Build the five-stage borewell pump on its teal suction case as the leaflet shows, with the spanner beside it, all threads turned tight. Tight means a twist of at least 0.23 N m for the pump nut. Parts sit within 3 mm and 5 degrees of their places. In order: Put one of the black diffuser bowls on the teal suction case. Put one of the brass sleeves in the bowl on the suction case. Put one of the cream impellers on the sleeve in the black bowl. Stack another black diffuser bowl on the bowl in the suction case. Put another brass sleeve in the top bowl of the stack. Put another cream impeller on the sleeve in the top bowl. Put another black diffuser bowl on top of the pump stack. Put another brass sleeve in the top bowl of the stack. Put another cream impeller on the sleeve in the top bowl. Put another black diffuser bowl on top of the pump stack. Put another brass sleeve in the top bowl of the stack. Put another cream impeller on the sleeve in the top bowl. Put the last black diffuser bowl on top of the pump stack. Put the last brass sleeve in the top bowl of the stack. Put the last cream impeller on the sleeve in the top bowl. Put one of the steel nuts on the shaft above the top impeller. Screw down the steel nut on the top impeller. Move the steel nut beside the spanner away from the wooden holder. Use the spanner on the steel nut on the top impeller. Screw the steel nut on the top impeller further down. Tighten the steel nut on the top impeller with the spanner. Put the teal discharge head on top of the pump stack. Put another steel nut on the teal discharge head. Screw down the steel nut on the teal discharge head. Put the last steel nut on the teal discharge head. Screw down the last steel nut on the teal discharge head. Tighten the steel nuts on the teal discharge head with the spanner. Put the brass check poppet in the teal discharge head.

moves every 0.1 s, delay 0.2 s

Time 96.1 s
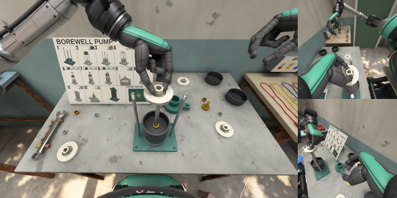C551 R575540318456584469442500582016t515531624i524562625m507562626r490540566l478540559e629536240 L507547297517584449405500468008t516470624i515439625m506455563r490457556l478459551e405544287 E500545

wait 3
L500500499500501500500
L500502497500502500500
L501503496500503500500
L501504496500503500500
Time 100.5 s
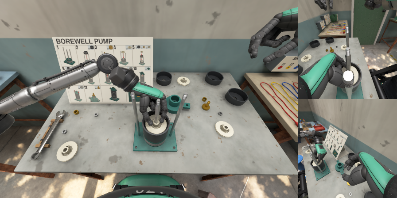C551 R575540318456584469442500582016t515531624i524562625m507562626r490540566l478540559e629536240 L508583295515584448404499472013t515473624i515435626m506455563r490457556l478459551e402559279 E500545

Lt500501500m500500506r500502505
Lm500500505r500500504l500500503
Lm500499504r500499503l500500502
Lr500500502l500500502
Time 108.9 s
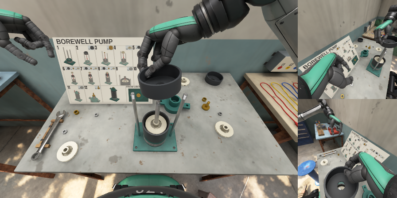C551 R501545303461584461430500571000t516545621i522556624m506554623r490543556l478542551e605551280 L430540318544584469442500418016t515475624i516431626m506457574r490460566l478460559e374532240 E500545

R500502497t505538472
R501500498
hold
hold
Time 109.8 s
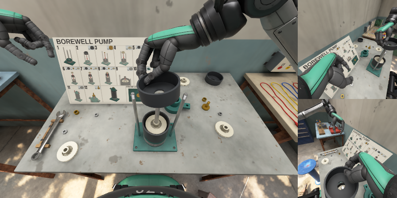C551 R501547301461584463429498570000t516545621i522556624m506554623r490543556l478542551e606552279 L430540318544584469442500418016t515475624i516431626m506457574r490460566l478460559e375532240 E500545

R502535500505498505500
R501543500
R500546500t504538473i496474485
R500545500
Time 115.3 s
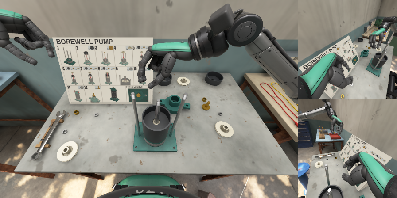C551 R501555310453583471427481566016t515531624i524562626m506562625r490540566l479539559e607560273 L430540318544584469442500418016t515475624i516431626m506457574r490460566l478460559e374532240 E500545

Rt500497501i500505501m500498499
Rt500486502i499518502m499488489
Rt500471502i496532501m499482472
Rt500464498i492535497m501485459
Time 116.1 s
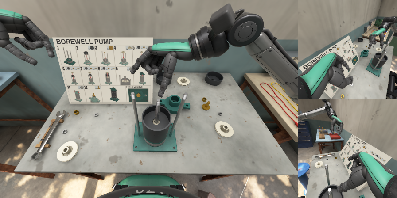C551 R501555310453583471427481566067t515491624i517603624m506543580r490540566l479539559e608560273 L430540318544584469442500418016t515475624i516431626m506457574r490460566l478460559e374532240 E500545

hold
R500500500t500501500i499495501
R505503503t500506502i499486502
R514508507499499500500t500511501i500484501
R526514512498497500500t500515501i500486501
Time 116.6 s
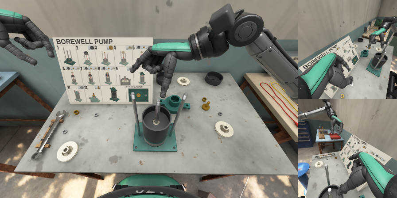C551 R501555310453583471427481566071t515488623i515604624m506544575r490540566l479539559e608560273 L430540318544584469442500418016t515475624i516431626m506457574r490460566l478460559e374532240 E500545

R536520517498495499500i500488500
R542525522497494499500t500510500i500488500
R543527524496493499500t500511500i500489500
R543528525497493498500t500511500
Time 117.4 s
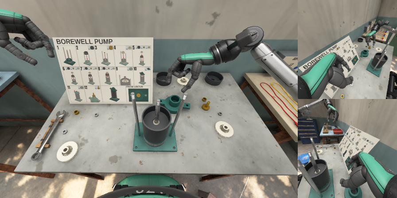C551 R528572324459582461419487557028t515516625i515574626m506544575r490540566l479539559e612563265 L430540318544584469442500418016t515475624i516431626m506457574r490460566l478460559e374532240 E500545

R536530531502494495500t500502500m500499500
R538531527502494494500t501520495i502484495m500500499r500500499l500500499
R540532522502495495500t500503500i500501500
R543532515500494496500m500500501r500500501l500500501e493495511
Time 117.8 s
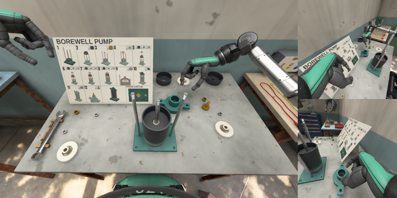C551 R544584336467585459414491550022t515520624i515570625m506543574r490540566l479539559e608564270 L430540318544584469442500418016t515475624i516431626m506457574r490460566l478460559e374532240 E500545

R546532510497493497500r500500501l500500501
R546530505496493497500m500500501
R543528501495494498500
R533522499496495498500
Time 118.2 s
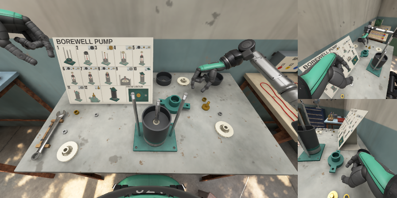C551 R562597343475586456409495542018t515524624i516570625m506543574r490540566l479539559e605562275 L430540318544584469442500418016t515475624i516431626m506457574r490460566l478460559e374532240 E500545

R523514499
R513508499499498499500
R508504499
R503502499500499499500
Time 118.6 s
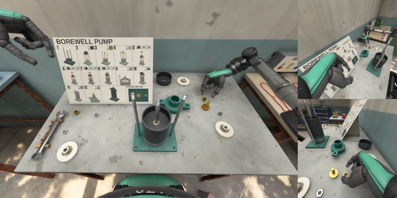C551 R577607343480584449407499536019t515523624i516570625m506543574r490540566l479539560e600560280 L430540318544584469442500418016t515475624i516431626m506457574r490460566l478460559e374532240 E500545

R502501500
hold
hold
hold
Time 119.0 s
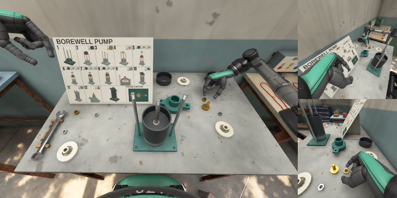C551 R578608343481584449406500535019t515523624i516570625m506543574r490540566l479539560e599560281 L430540318544584469442500418016t515475624i516431626m506457574r490460566l478460559e374532240 E500545

R499501500
R499504500
R498505500
R498506500
R498505500
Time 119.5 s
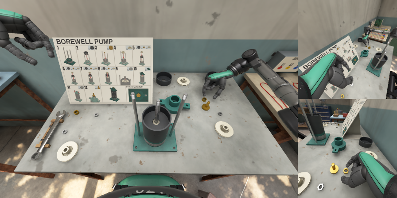C551 R578609343481584449406500535019t515523624i516570625m506543574r490540566l479539560e599560281 L430540318544584469442500418016t515475624i516431626m506457574r490460566l478460559e374532240 E500545

R498505500
R498505501
R498505501
R498505501
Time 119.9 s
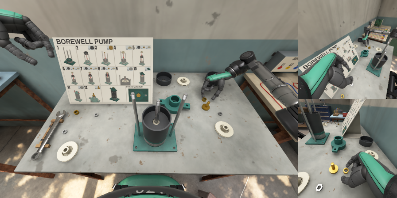C551 R577611343481584449406500535019t515523624i516570625m506543574r490540566l479539560e598561281 L430540318544584469442500418016t515475624i516431626m506457574r490460566l478460559e374532240 E500545

R498505500
R498505500
R498505500
R497505500
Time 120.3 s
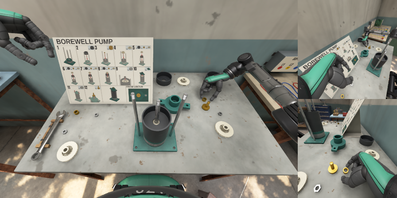C551 R576614343481584449406500535019t515523624i516570625m506543574r490540566l479539560e597562282 L430540318544584469442500418016t515475624i516431626m506457574r490460566l478460559e374532240 E500545

R497505500
R497505500
R500500500
R501499499
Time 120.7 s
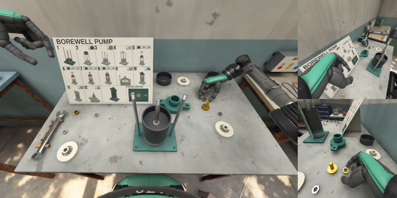C551 R575615344481584449406500535020t516522625i516570625m506543574r490540566l479539560e596562282 L430540318544584469442500418016t515475624i516431626m506457574r490460566l478460559e374532240 E500545

hold
hold
hold
hold
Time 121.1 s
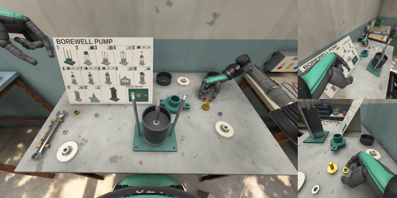C551 R575615343481584449406500535019t515523624i516570625m506543574r490540566l479539560e596562282 L430540318544584469442500418016t515475624i516431626m506457574r490460566l478460559e374532240 E500545

Rt500504500i500497500
Rt500506500i500495500
Rt500506500
Rt500505500i500495500
Rt500504500i500495500
Rt500504500i500495500
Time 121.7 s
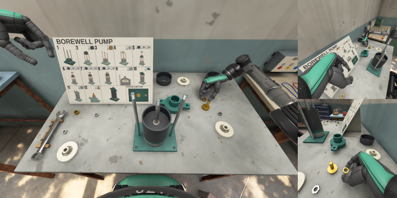C551 R575615343481584449406500535012t515528625i516566626m506543574r490540566l479539560e596562282 L430540318544584469442500418016t515475624i516431626m506457574r490460566l478460559e374532240 E500545

R500500500t499500500i500499500
Rt500507498i501493498m500500499r500500499l500500499
Rt501514495i502486495m500500497r500500497l501500497
Rt502519493i503482493
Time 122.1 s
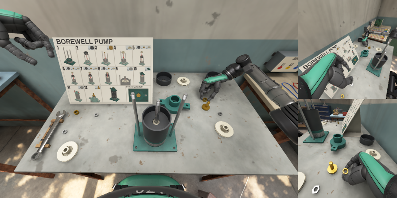C551 R575615343481584449406500535008t516530625i516563626m506543574r490540566l479539560e596562282 L430540318544584469442500418016t515475624i516431626m506457574r490460566l478460559e374532240 E500545

Rm500500497r500500497l501501497
Ri502482494m500500497r500500497
Rm500500497r500500497l500500498
Rm500500497r500500497l500500498
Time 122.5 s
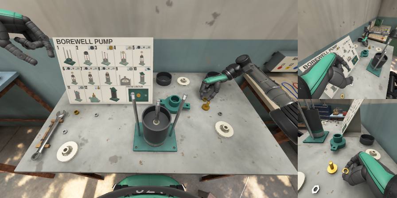C551 R575615343481584449406500535005t516532624i517562625m506544571r490540563l479539556e596562282 L430540318544584469442500418016t515475624i516431626m506457574r490460566l478460559e374532240 E500545

hold
R500498500i503482493m500500497r500501497l500501498
R498491500
R495482500m500500497l500501498
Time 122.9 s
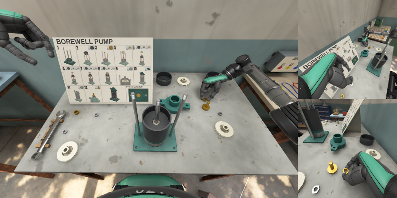C551 R575615343481584449406500535005t516532624i515562625m506544568r490540559l479540554e596562282 L430540318544584469442500418016t515475624i516431626m506457574r490460566l478460559e374532240 E500545

R485473499m500500497r499501499
R476466498
R467462497m500501499r500501499l500501499
R463460495501500500500
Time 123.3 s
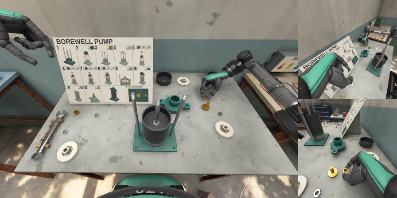C551 R573609343481584449406500535006t516532624i515561625m506544564r490541557l478541552e598562281 L430540318544584469442500418016t515475624i516431626m506457574r490460566l478460559e374532240 E500545

R459462490
R458465484r500502499e508500493
R458471477
R457474473
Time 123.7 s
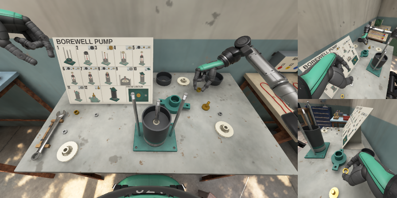C551 R558593341482585450406500534006t516532624i515561625m506545563r490542556l478542551e601562278 L430540318544584469442500418016t515475624i516431626m506457574r490460566l478460559e374532240 E500545

R458476470
R460474469500500501500
R462473467
R465470467
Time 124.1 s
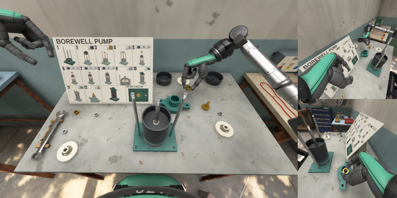C551 R541582331482585450406500534006t516532624i515561625m506545563r490543556l478542551e604563275 L430540318544584469442500418016t515475624i516431626m506457574r490460566l478460559e374532240 E500545

R467467468
R469465469499500501500
R470464468e497491508
R471464468
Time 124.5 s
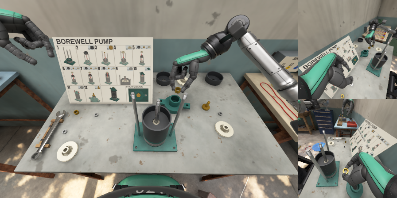C551 R524568316482585450406500534006t516532624i515561625m506545563r490543556l478542551e604562275 L430540318544584469442500418016t515475624i516431626m506457574r490460566l478460559e374532240 E500545

R474466470499500501500
R477471473
R485481479
R491491484499500500500
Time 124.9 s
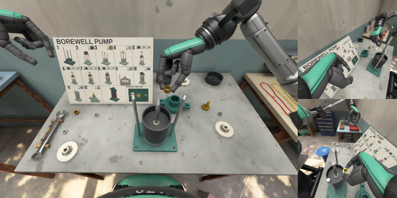C551 R514556305482584450406500534006t516532624i515561625m506545563r490543556l478542551e603559278 L430540318544584469442500418016t515475624i516431626m506457574r490460566l478460559e374532240 E500545

R496498490
R499500493
hold
R500501498
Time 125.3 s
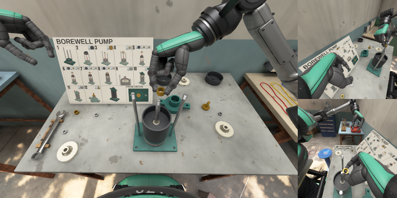C551 R510551298482584449406500534006t516532624i515561625m506545563r490543556l478542551e601558280 L430540318544584469442500418016t515475624i516431626m506457574r490460566l478460559e374532240 E500545

hold
hold
hold
R500500499
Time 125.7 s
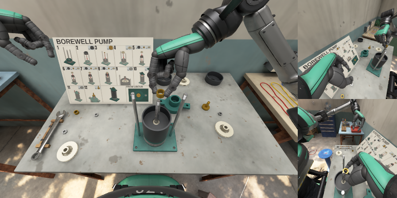C551 R509551297481584449406500534006t516532624i515561625m506545563r490543556l478542551e602558280 L430540318544584469442500418016t515475624i516431626m506457574r490460566l478460559e374532240 E500545

R500501498t501518495
R499502496
R498503496
R498503496
R499503497
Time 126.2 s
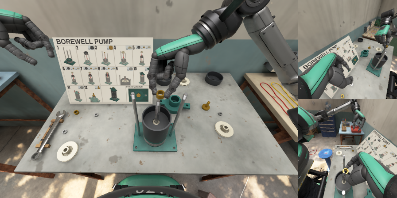C551 R509552296481584449406500534006t515532624i515561625m506545563r490543556l478542551e602559279 L430540318544584469442500418016t515475624i516431626m506457574r490460566l478460559e374532240 E500545

R499504497
R500504498
R500505499
R500505500
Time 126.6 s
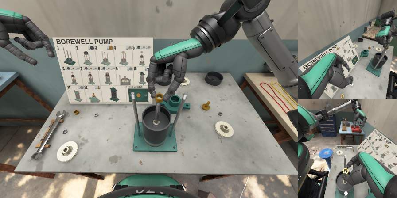C551 R509554295482584449406500534006t515532624i515561625m506545563r490543556l478542551e603560278 L430540318544584469442500418016t515475624i516431626m506457574r490460566l478460559e374532240 E500545

R500505500
R500505500
R500505500
R500505500
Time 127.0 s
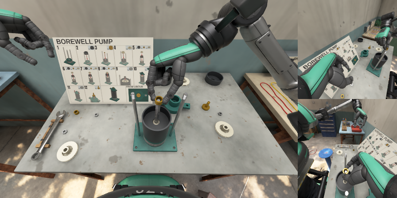C551 R509555295481584449406500534006t515532624i515561625m506545563r490543556l478542551e603560278 L430540318544584469442500418016t515475624i516431626m506457574r490460566l478460559e374532240 E500545

R500504500
R500505500
R500504500
hold
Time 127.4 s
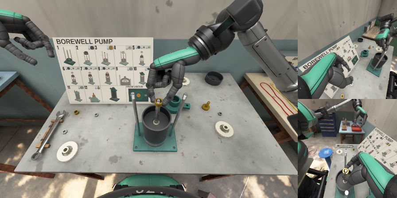C551 R509557295481584449406500534006t515532624i515561625m506545563r490543556l478542551e603561277 L430540318544584469442500418016t515475624i516431626m506457574r490460566l478460559e374532240 E500545

hold
hold
R500507500
R500515500
R500523499
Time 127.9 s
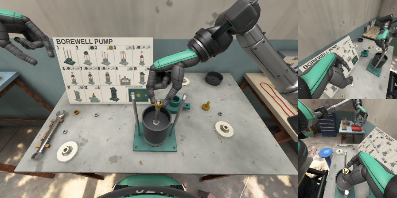C551 R509559295481584449406500534006t515532624i515561625m506545563r490543556l478542551e603562276 L430540318544584469442500418016t515475624i516431626m506457574r490460566l478460559e374532240 E500545

R500528499
R501530500
R500530500
R500525500
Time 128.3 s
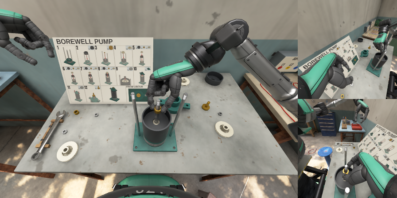C551 R508569295481584449406500534006t515532624i515561625m506545563r490543556l478542551e605566272 L430540318544584469442500418016t515475624i516431626m506457574r490460566l478460559e374532240 E500545

R500519500
R501510500
hold
hold
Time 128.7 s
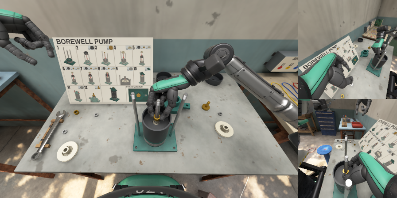C551 R509578295481584449406500534006t515532624i515561625m506545563r490543556l478542551e606568269 L430540318544584469442500418016t515475624i516431626m506457574r490460566l478460559e374532240 E500545

Rt502514496i502487496
Rt501505499i501495499
Rt500499500i500501500
Rt500499500i500501500
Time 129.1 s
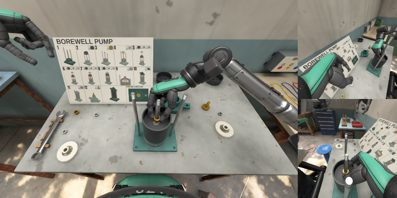C551 R509578295481584449406500534006t515532624i515562625m506545563r490543556l478542551e606569269 L430540318544584469442500418016t515475624i516431626m506457574r490460566l478460559e374532240 E500545

Rt500498500i500501500
Rt500498500i500502500
Rt500494500i500505500m500500502r500499501l500499501
Rt500495500m500500504r500499502
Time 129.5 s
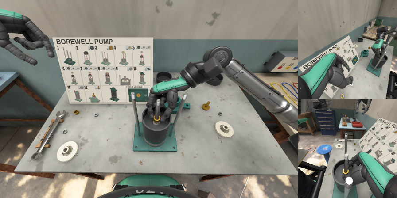C551 R509578295481584449406500534010t515530625i515564626m506545563r490543556l478542551e606569269 L430540318544584469442500418016t515475624i516431626m506457574r490460566l478460559e374532240 E500545

Rm500499504r500498506l501498505
Rm500500506r500499504l501499504
Rm500500503r500499506l501499506
Rm500500502r500499505
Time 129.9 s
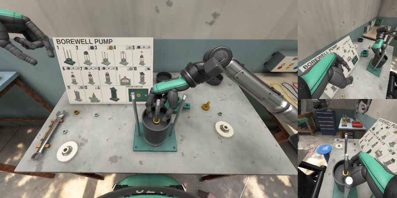C551 R509578295481584449406500534017t515525625i515569626m506544567r490542558l478541553e606569269 L430540318544584469442500418016t515475624i516431626m506457574r490460566l478460559e374532240 E500545

Rm500500502r500498503l500499503
Rr500500502
Rm500500502l500500501
R500498500m500500502
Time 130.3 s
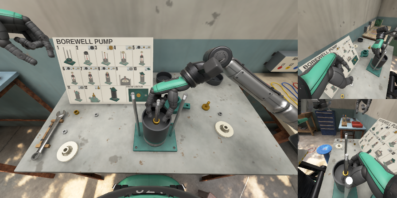C551 R509578295481584449406500534017t515524625i515569626m507544571r491540565l479539559e606569269 L430540318544584469442500418016t515475624i516431626m506457574r490460566l478460559e374532240 E500545

R500491500
R500481501m500500502
R502474506
R507472514t501498500i500502500
R519482521
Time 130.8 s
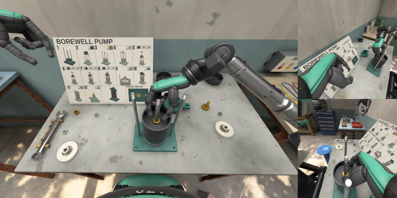C551 R509575295481584449406500534017t515524625i515569626m507544573r491541566l479539560e605568270 L430540318544584469442500418016t515475624i516431626m506457574r490460566l478460559e374532240 E500545

R531496526t500498500
R541510526
R545518524501500500500e517495484
R547523521e517495482
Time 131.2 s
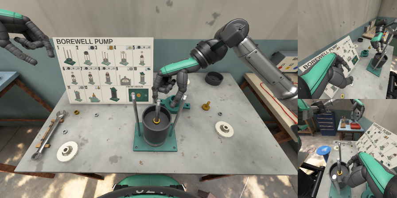C551 R518568304481584449406500534020t515522625i515571626m507544574r491541566l479539560e608564271 L430540318544584469442500418016t515475624i516431626m506457574r490460566l478460559e375532240 E500545

R548524518e515496482
R548525513e514496481
R548527508
R547529501501499499500
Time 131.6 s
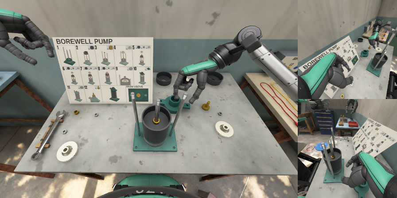C551 R534576312481584449406499535020t515522625i515571626m507544574r491541566l479539560e613563265 L430540318544584469442500418016t515475624i516431626m506457574r490460566l478460559e374532240 E500545

R547530495
R547529490
R547528488
R547528487
